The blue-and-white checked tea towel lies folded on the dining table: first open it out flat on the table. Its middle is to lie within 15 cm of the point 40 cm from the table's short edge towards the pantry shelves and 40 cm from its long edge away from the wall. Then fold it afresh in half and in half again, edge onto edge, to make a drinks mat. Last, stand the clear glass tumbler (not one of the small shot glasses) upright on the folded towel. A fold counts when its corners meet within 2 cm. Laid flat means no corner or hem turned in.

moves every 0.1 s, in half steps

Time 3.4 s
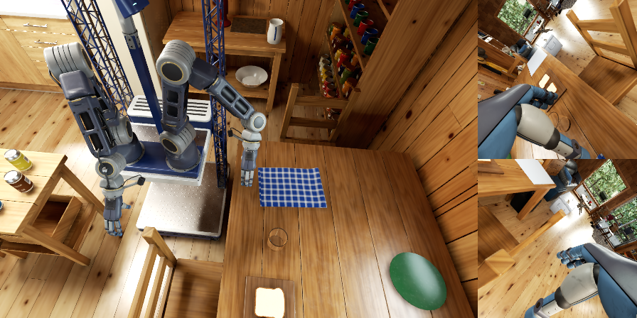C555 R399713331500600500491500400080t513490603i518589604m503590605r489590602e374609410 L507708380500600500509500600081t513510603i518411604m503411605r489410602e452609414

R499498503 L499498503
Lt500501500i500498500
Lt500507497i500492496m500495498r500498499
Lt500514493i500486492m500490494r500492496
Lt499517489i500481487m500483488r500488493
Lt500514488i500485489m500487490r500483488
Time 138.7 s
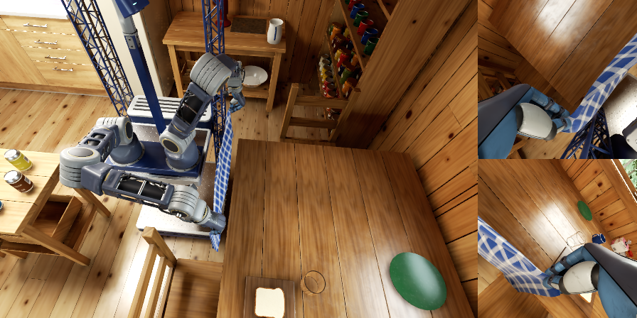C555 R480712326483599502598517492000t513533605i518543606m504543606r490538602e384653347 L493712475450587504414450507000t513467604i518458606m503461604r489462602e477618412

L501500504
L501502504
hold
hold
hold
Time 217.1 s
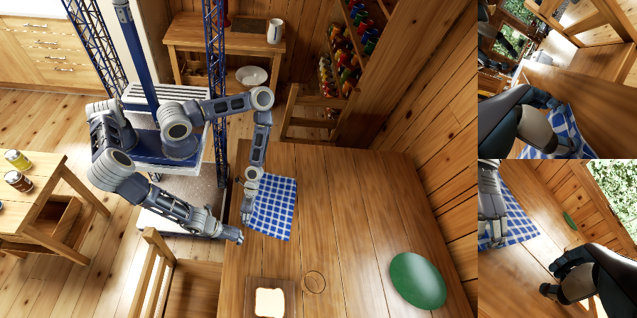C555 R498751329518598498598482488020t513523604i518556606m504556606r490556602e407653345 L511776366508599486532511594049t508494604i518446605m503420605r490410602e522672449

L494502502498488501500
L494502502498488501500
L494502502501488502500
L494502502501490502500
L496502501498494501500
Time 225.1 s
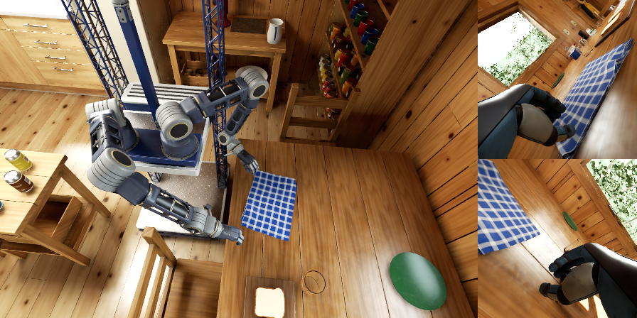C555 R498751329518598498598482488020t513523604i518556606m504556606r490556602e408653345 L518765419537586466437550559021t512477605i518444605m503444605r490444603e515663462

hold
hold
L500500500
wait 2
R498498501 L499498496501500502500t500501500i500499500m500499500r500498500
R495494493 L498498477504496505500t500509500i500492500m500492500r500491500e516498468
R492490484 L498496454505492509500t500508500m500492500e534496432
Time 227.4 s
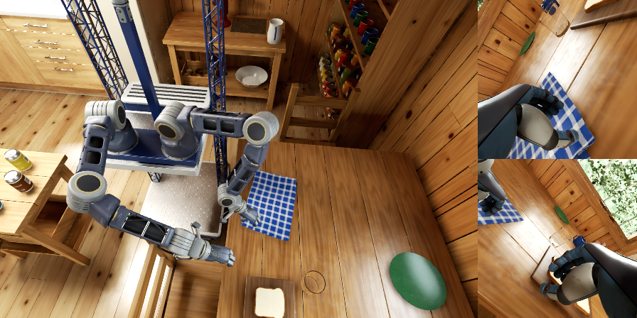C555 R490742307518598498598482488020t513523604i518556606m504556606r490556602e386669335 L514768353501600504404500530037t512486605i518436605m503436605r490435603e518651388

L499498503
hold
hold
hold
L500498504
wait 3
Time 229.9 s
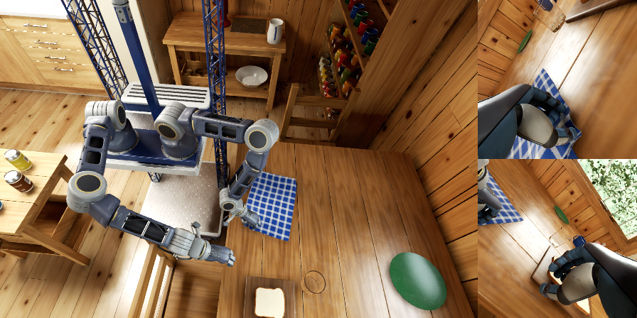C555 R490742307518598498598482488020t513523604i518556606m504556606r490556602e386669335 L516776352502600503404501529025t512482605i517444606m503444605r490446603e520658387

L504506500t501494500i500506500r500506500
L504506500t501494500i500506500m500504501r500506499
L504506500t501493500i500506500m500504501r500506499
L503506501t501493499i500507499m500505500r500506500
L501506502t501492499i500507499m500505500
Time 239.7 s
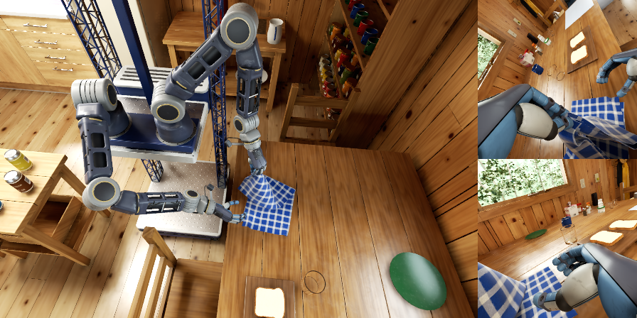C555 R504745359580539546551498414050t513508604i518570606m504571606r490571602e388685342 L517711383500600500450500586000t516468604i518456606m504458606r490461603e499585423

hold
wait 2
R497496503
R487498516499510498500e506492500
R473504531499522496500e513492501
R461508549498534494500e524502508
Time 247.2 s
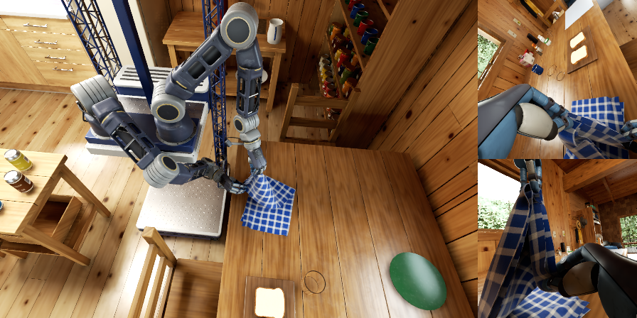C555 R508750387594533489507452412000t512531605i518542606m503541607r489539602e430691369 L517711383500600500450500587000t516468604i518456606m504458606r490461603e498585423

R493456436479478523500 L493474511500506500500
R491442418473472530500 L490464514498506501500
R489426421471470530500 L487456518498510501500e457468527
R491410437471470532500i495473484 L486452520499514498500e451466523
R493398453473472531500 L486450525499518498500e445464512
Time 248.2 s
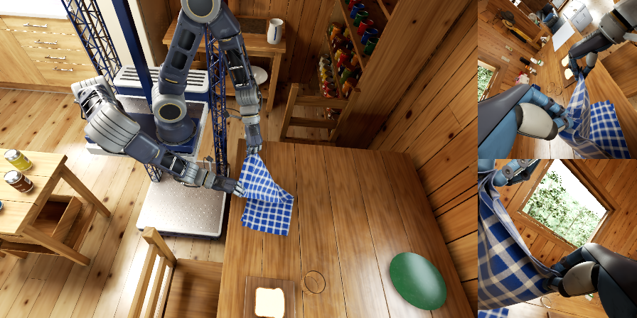C555 R504706361565576503570441459000t512531605i519543606m503542607r489539603e417615356 L511687393501600500473500596000t516468604i518456606m504458606r490461603e471568424

R490386502485486516500 L479428525500516500500e422472480
R490388508486486514500 L481426522500514500500
R489388511488488513500 L481426522501514502500
R489386511490488512500 L481424522501514502500
R487388511488488513500 L481424522500514500500
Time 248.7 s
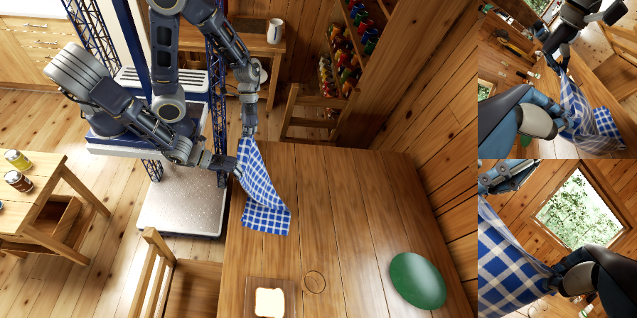C555 R501676362554584501582448475000t512531605i519543606m503542607r489539603e404586371 L506667399500600500487500599000t516469604i518457606m504458606r490461603e451562420

R486390509488488513500 L480426520500514500500
R485398510489490511500 L478428517500512500500
R484410508492492507500 L480428514500508500500
R483416506495494504500 L481428511
R482420503499496503500 L480430510500504500500
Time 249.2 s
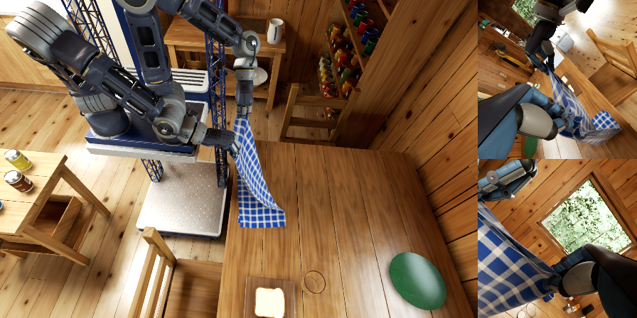C555 R496650364546589498588454487000t512531605i519543606m503542607r489539603e388573383 L501648402500600500496500600000t516469604i519457606m504458606r490461603e434561417

R481424505499498503500 L479430508500504500500t503459473
R481424505499498503500 L479428508500504500500
R481422505499496503500 L479428508500504500500
R480422503498496501500 L479428506
R479418501498498501500 L479428508498504501500
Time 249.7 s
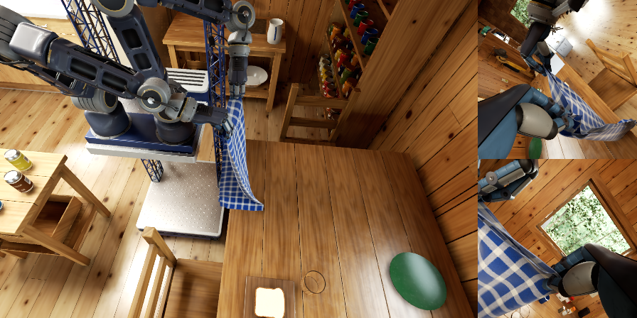C555 R491630366543590497589456490000t512531605i519543606m503542607r489539603e371574377 L495628404500600500499500600000t516469604i519456606m504458606r490461603e421562415

R480420503498498501500 L480430510
R482430503498498501500 L483438506500504500500
R484444504498498501500 L487452505
R490464502 L493472505
L500488504
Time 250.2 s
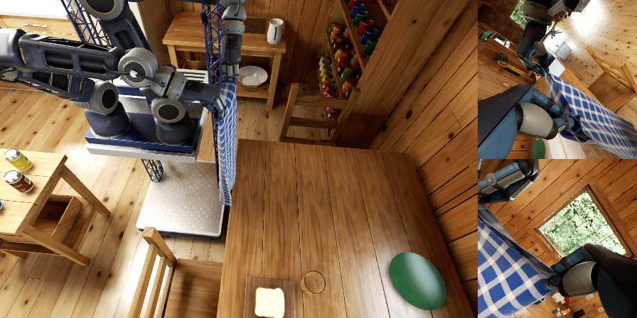C555 R486615367542591496590458492000t512531605i519543606m503542607r489539602e362578371 L490614405500600501501499600000t517469604i519456606m504458606r490461603e415563415

hold
Lt503459473
hold
hold
hold
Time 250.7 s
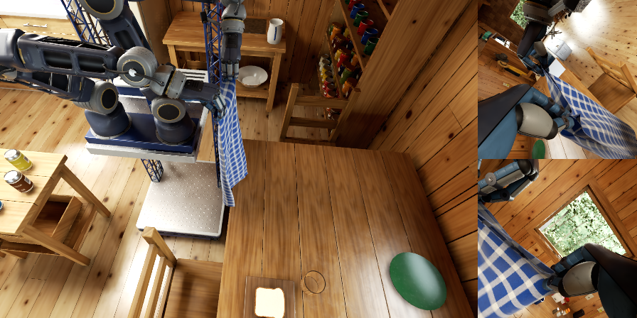C555 R486614367542591496590458492000t512531605i519543606m503542607r489539602e362578371 L490614405500600500501500600000t517469604i519456606m504458606r490461603e415563415

hold
hold
hold
hold
hold
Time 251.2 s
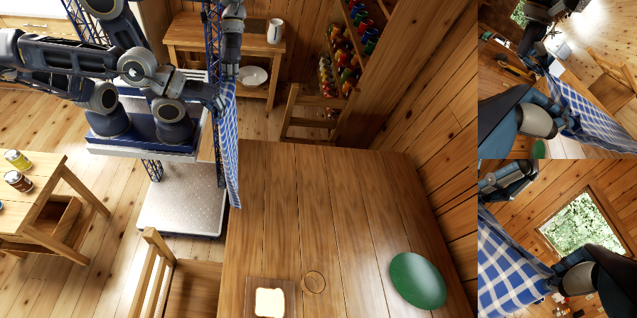C555 R486614367542591496590458492000t512531605i519543606m503542607r489539602e362578371 L490614405500600500501500600000t517469604i519456606m504458606r490461603e415563415

hold
hold
hold
hold
hold
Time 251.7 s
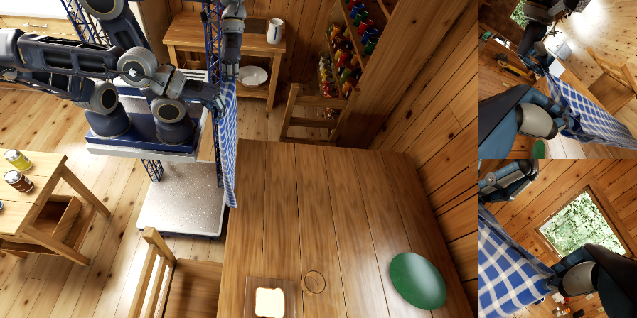C555 R486614367542591496590458492000t512531605i519543606m503542607r489539602e362578371 L490614405500600500501500600000t517469604i519456606m504458606r490461603e415563415

hold
hold
hold
hold
hold
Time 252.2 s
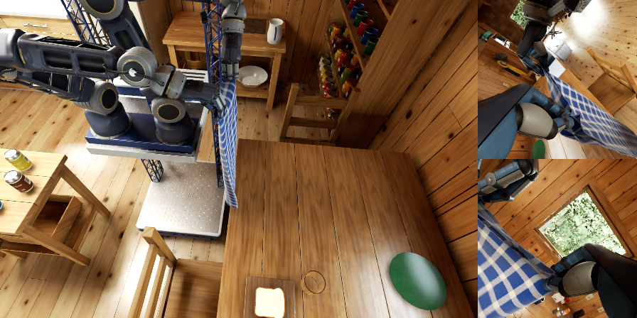C555 R486614367542591496590458492000t512531605i519543606m503542607r489539602e362578371 L490614405500600500501500600000t517469604i519456606m504458606r490461603e415563415

hold
hold
hold
hold
hold
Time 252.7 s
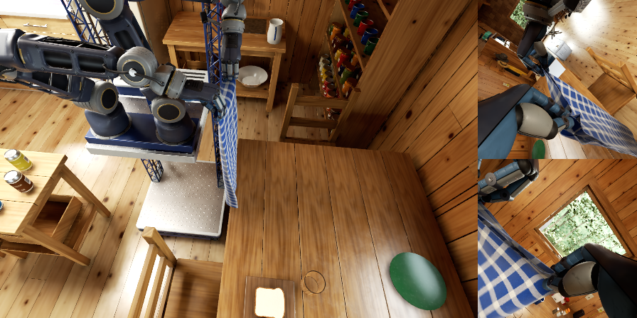C555 R486614367542591496590458492000t512531605i519543606m503542607r489539602e362578371 L490614405500600500501500600000t517469604i519456606m504458606r490461603e415563415

hold
hold
hold
hold
hold
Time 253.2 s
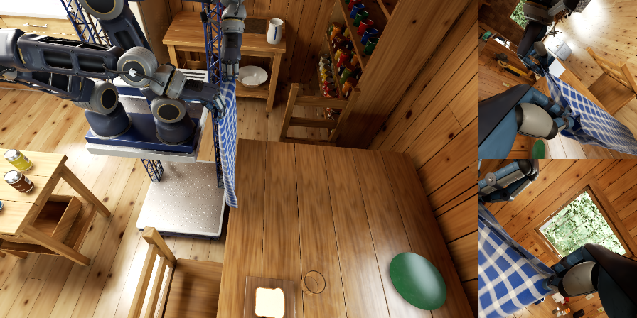C555 R486614367542591496590458492000t512531605i519543606m503542607r489539602e362578371 L490614405500600500501500600000t517469604i519456606m504458606r490461603e415563415

hold
hold
hold
hold
hold
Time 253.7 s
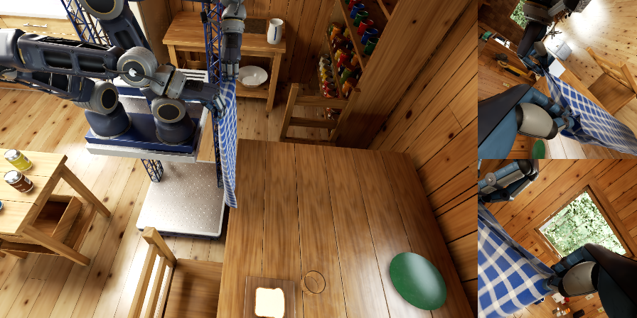C555 R486614367542591496590458492000t512531605i519543606m503542607r489539602e362578371 L490614405500600500501500600000t517469604i519456606m504458606r490461603e415563415

hold
hold
hold
hold
hold
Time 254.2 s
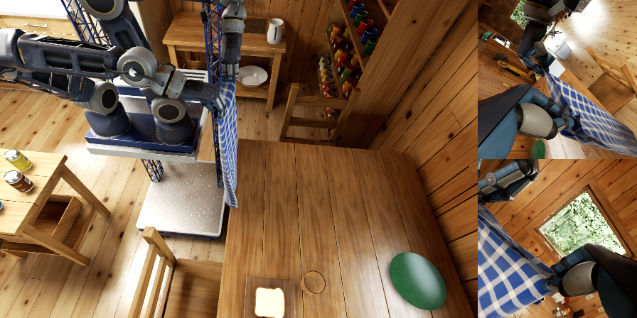C555 R486614367542591496590458492000t512531605i519543606m503542607r489539602e362578371 L490614405500600500501500600000t517469604i519456606m504458606r490461603e415563415

hold
hold
R487498499501498502500 L489502504500502504500
R471498498501498504500 L474506505500502511500
R463498497501500504500e467516485 L466508506499502513500
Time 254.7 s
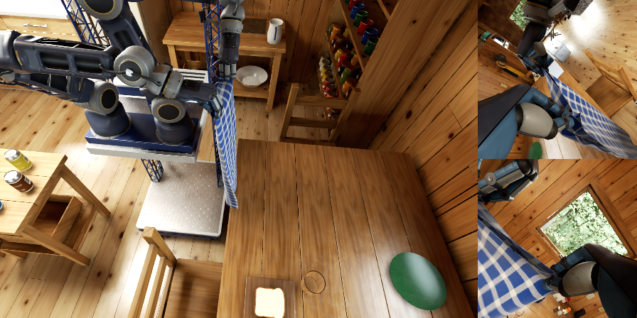C555 R483614367540592496591460492000t512531605i519543606m503542607r489539602e360579370 L487614405496600501502500600000t517469604i519456606m504458606r490461603e414563415

R462496495501500504500 L465508509499504513500
R460496496501500504500 L465506509499504515500
R460498496500500506500 L465506509501502515500
R463498493i495472483 L467508510501502515500e489502515
R469498492501500504500 L474508510500502513500i495530482
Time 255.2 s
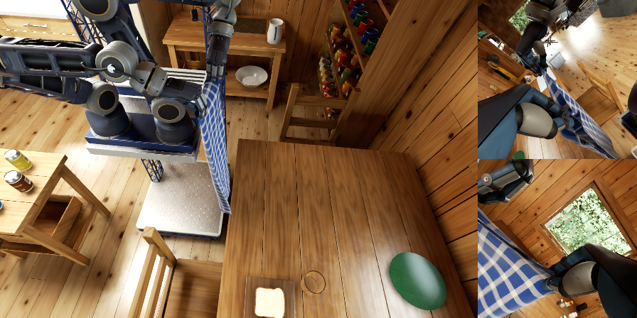C555 R473615367535594497593465492000t513531605i519543606m503542607r489539602e351582369 L477616406482598501504500600000t517469604i519456606m504457607r490461603e411564416

R481496494 L486504508m501516490
R493496492
L502502506
hold
hold
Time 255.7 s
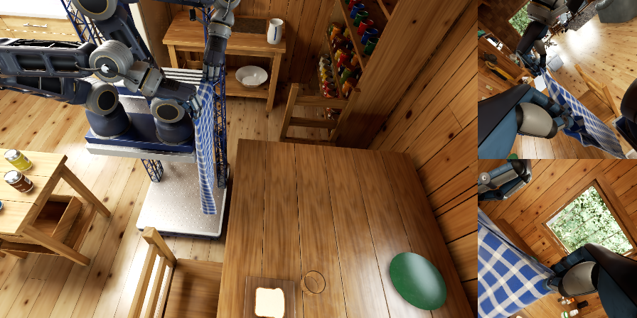C555 R471615366534594497594466492000t512531605i519543606m503542607r489539602e349582369 L475616407479598501505500600000t516468604i519455606m503461605r490461603e410564416

hold
hold
hold
hold
hold
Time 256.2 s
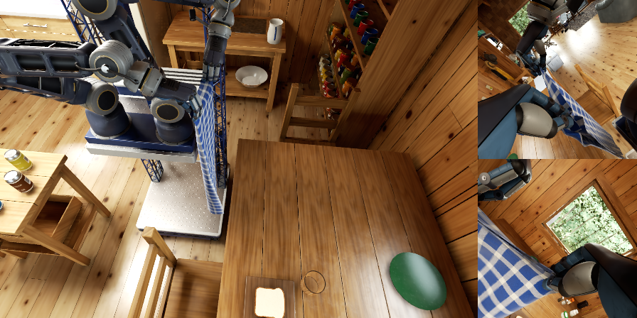C555 R471615366534594497594466492000t512531605i519543606m503542607r489539602e349582369 L475616407479598501505500600000t516468604i519455606m503461605r490461603e410564416

hold
hold
hold
hold
hold
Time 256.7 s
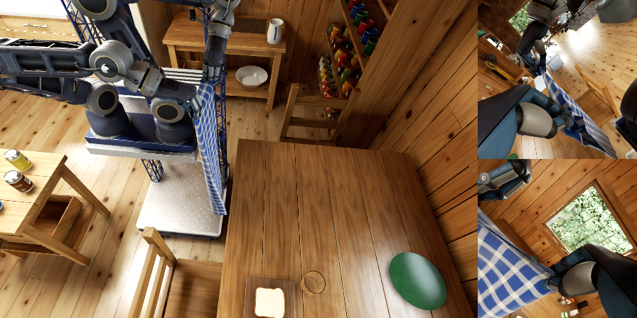C555 R471615366534594497594466492000t512531605i519543606m503542607r489539602e349582369 L475616407479598501505500600000t516468604i519455606m503461605r490461603e410564416

hold
hold
hold
hold
hold
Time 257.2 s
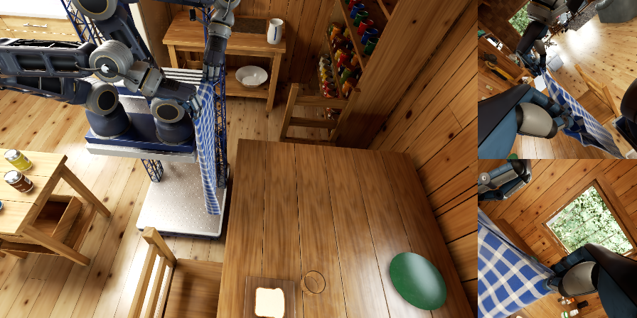C555 R471615366534594497594466492000t512531605i519543606m503542607r489539602e349582369 L475616407479598501505500600000t516467604i519455606m503461605r490461603e410564416

hold
hold
hold
hold
hold
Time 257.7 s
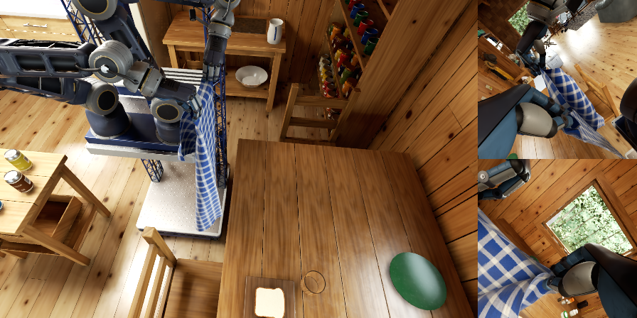C555 R471615366534594497594466492000t512531605i519543606m503542607r489539602e349582369 L475616407479598501505500600000t517466604i519455606m503461605r490461603e410564416

hold
hold
hold
hold
hold
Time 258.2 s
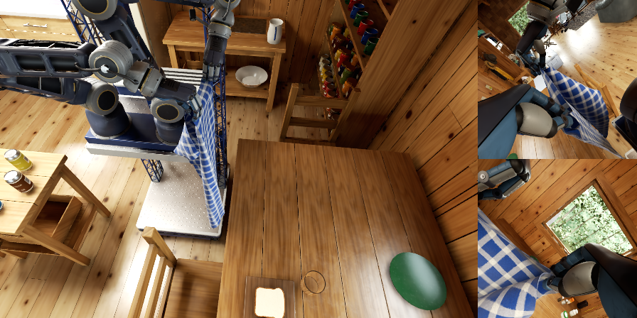C555 R471615366534594497594466492000t512531605i519543606m503542607r489539602e349582369 L475616407479598501505500600000t517466604i519455606m503461605r490461603e410564416

hold
hold
hold
hold
hold
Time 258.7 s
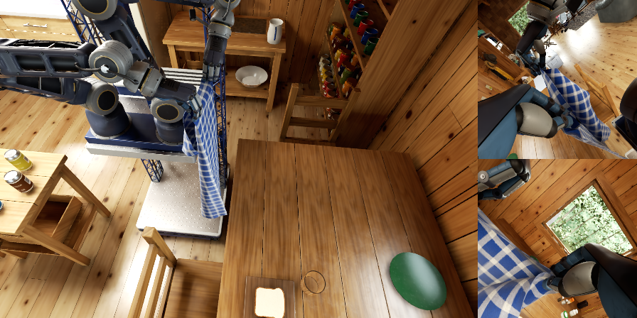C555 R471615366534594497594466492000t512531605i519543606m503542607r489539602e349582369 L475616407479598501505500600000t517466604i519455606m503461605r490461603e410564416

hold
hold
hold
hold
hold
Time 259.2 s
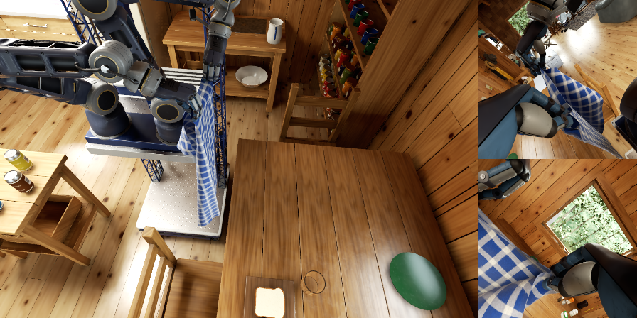C555 R471615366534594497594466492000t512531605i519543606m503542607r489539602e349582369 L475616407479598501505500600000t517466604i519455606m503461605r490461603e410564416

hold
hold
hold
hold
hold
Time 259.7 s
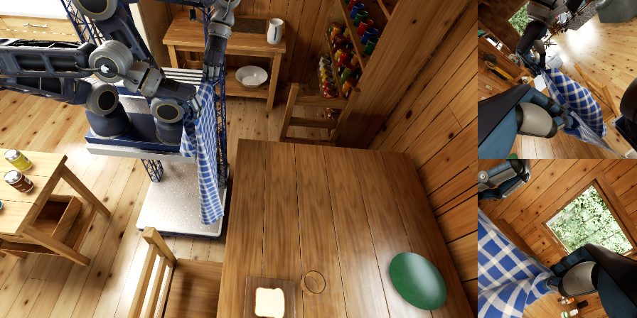C555 R471615366534594497594466492000t512531605i519543606m503542607r489539602e349582369 L475616407479598501505500600000t517466604i519455606m503461605r490461603e410564416

hold
hold
hold
hold
hold
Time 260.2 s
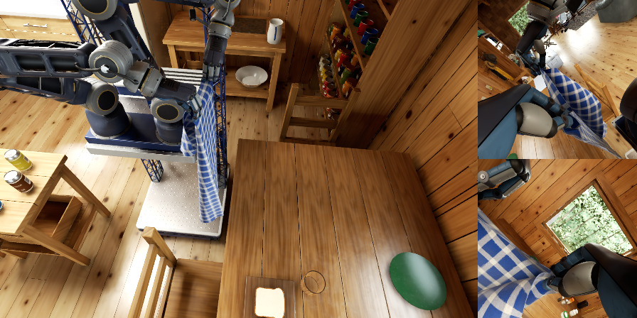C555 R471615366534594497594466492000t512531605i519543606m503542607r489539602e349582369 L475616407479598501505500600000t517466604i519455606m503461605r490461603e410564416

hold
hold
hold
hold
hold
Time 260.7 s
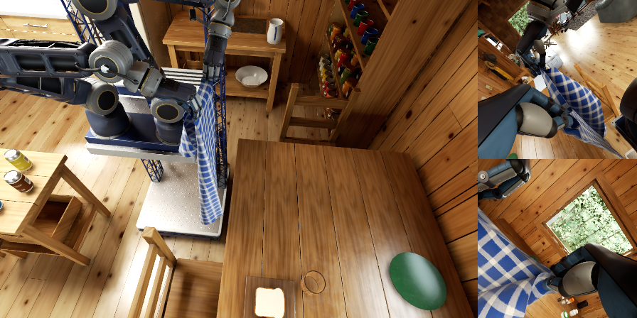C555 R471615366534594497594466492000t512531605i519543606m503542607r489539602e349582369 L475616407479598501505500600000t517466604i519455606m503461605r490461603e410564416

hold
hold
hold
hold
hold
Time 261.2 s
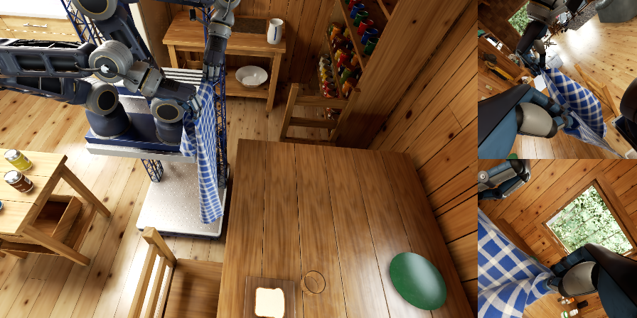C555 R471615366534594497594466492000t512531605i519543606m503542607r489539602e349582369 L475616407479598501505500600000t517466604i519455606m503461605r490461603e410564416

hold
hold
hold
hold
hold
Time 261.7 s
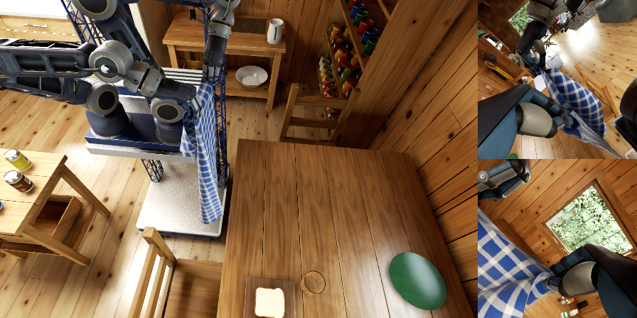C555 R471615366534594497594466492000t512531605i519543606m503542607r489539602e349582369 L475616407479598501505500600000t517466604i519455606m503461605r490461603e410564416

hold
hold
hold
hold
hold
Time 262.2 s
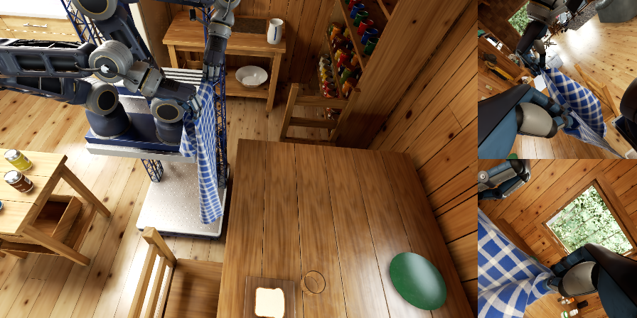C555 R471615366534594497594466492000t512531605i519543606m503542607r489539602e349582369 L475616407479598501505500600000t516466604i519455606m503461605r490461603e410564416

hold
hold
hold
hold
hold
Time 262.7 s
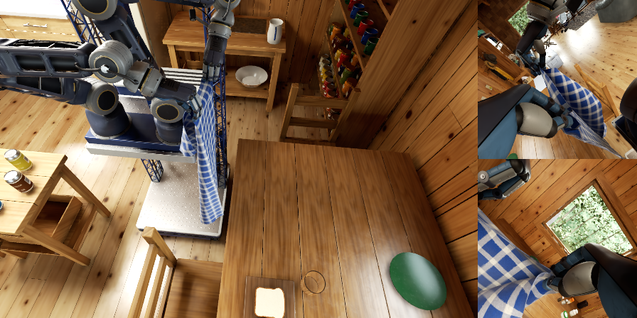C555 R471615366534594497594466492000t512531605i519543606m503542607r489539602e349582369 L475616407479598501505500600000t516466604i519455606m503461605r490461603e410564416

hold
R514490486508502499500 L515488490500498496500
R529484474518504502500 L531472475500494489500
R541480461525506503500 L548458458500490483500
R551478455529508504500 L559448446499488479500
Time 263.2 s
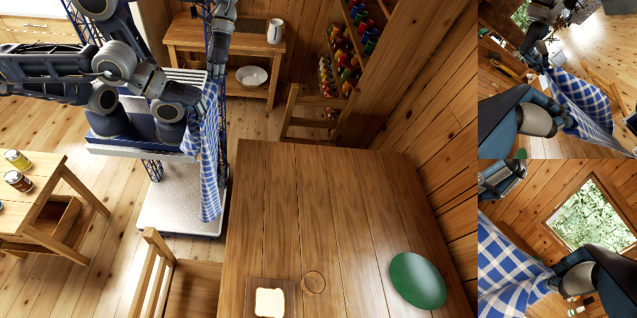C555 R476612361532595506594469486000t512531605i519543606m503542607r489539602e356585364 L480611402486599501500499600000t517466604i519455606m503461605r490461603e411564416

R558486455532508505500 L565446441500486477500m502512493
R560496460534508504500 L567450440500484478500
R561510469534510504500e573536466 L566462443500486487500
R563524474534510506500e574538470 L565472446498488494500
R565538480533510507500e573542473 L568480447497488499500
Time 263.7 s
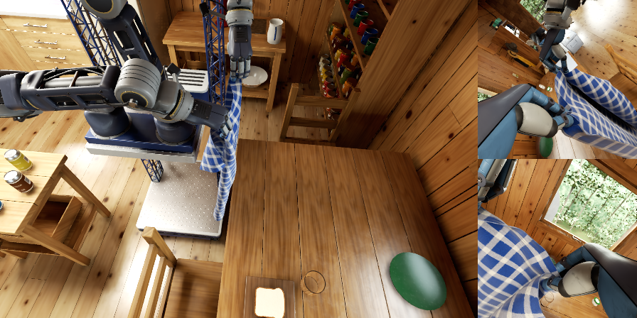C555 R492613351529590533594481470000t512531605i518543606m503542607r489539602e375594354 L498600385500600501487499599000t518466604i519456606m503463604r490461603e418562416

R564544482533510507500 L568484447497486499500
R565548484533510507500 L566486449499486498500
R561546486532510505500 L563486453499488498500
R550538490526508505500 L552490461500490500500
R534526494518506504500 L537492473500492500500
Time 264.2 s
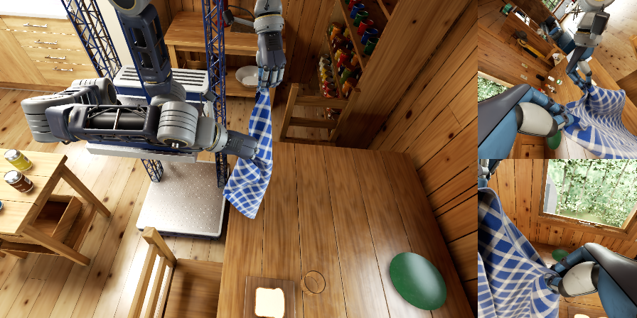C555 R508625347527579555591497459000t512531605i518543606m503542607r489539603e393606349 L515596371500600501476499597000t519465604i518456606m504465603r490461603e434560416

R516512498 L518494487
R504504500
R499498503500500500500 L497498503497500499500
hold
hold
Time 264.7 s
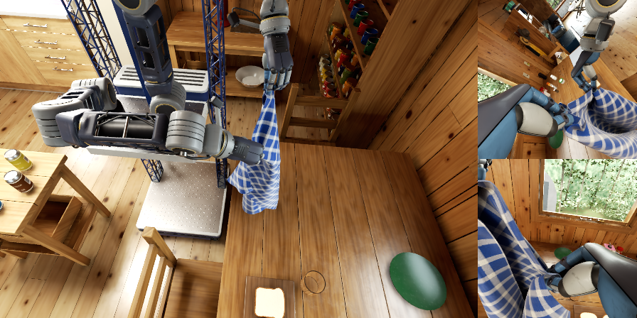C555 R510627347527577558591500458000t512531605i518543606m503542607r489539603e396608349 L518596369500600500474500597000t519465604i518456606m504465603r490461603e436560416

hold
hold
hold
L498498505
hold
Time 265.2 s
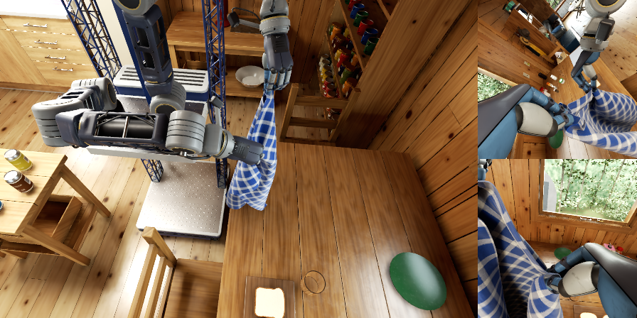C555 R510627347527577558591500458000t512531605i518543606m503542607r489539603e396608349 L518596369500600500474500597000t519465604i518456606m504465603r490461603e436560416

hold
hold
hold
Rt507541474i496474485m502485491r501500500
Rt503525488i498489495m500498497r499510502
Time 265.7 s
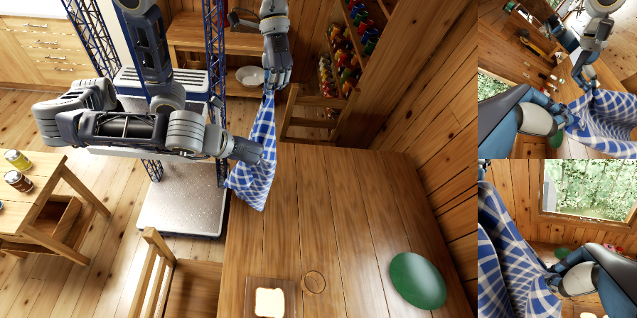C555 R510627347527577558591500458000t512531605i518543606m503542607r489540603e396608349 L517596369500600500474500597000t519465604i518456606m504465603r490461603e436560416

Rt501494499i500515501m500520500r498524502
Rt500474500i500526500m501528500r500533500
Rt501469500i499531499m501529498r500524498
Rt500477499i499521498m501516498r502511498
Rt500492499i500509499r501504498
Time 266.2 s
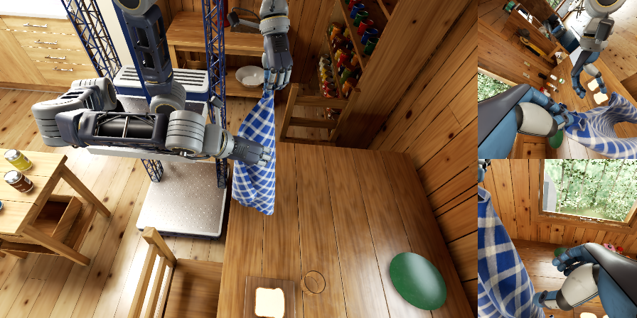C555 R510627347527577558591500458053t513506605i517572605m503572605r489572603e396608349 L517596369500600500474500597000t519465604i518456606m504465603r490461603e436560416

Ri500501500
hold
Rr500501500
hold
hold
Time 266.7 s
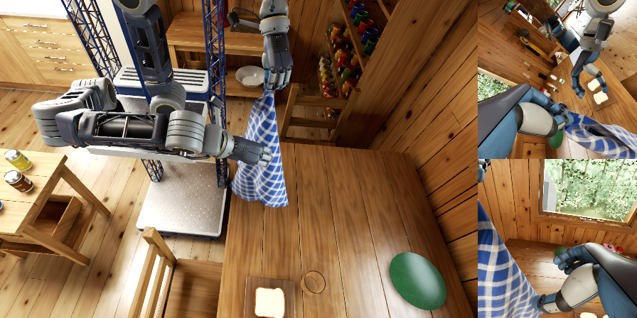C555 R510627347527577558591500458056t512505604i517573605m504573605r489574602e396608349 L517596369500600500474500597000t519465604i518456606m504465603r490461603e436560416

R497502497502500499500
R487512483507502495500
R478524464514506492500
R466538442520508490500
R461550436523508487500e454572457
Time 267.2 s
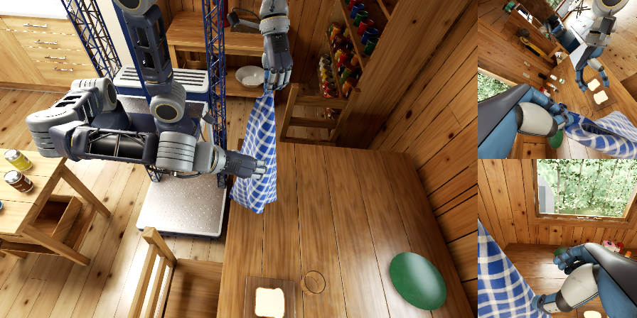C555 R506632339533569564589500455056t512505604i517573605m504573605r489574602e390614344 L517596369500600500474500597000t519465604i518456606m504465603r490461603e436560416

R462562438525510486500e454584457
R466572444525510486500
R472582459520506490500
R477590472516504492500 L499498503
R481594484514506491500
